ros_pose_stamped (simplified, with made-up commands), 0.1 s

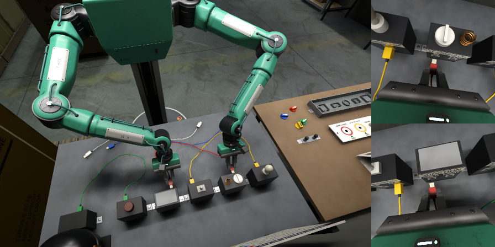R 674 12 59, 51 0 -86, 0 -100 0, 17. L 678 300 60, 50 0 -87, -1 -100 -1, 17. Base. Camera 921 24 831, -56 14 -82, 25 97 -1
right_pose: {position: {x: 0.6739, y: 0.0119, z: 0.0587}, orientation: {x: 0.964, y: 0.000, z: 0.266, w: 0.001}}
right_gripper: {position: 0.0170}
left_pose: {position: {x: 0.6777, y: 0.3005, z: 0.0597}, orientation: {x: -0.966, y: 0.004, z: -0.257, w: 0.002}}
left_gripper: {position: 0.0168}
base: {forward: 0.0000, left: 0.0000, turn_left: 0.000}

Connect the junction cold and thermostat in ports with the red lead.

right_pose: {position: {x: 0.6729, y: 0.0098, z: 0.0575}, orientation: {x: 0.964, y: -0.001, z: 0.266, w: 0.002}}
right_gripper: {position: 0.0000}
left_pose: {position: {x: 0.6777, y: 0.2988, z: 0.0604}, orientation: {x: -0.966, y: 0.004, z: -0.257, w: 0.002}}
left_gripper: {position: 0.0000}
